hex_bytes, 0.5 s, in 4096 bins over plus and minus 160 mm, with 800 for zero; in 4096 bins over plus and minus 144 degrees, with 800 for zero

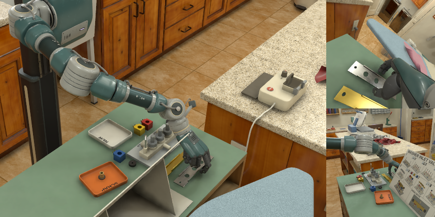R 172 1170 1268, 0 100 1, 81 1 -59, 49, tips 15 15 124, 23 78 125, 7 79 125, -10 41 66, -21 39 60. Base. Camera 2045, 3 59 80, 100 -5 0

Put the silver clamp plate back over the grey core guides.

80A7F884F7FE8038028E57FF82E8008007D18008007CC800800800800800800800800800800
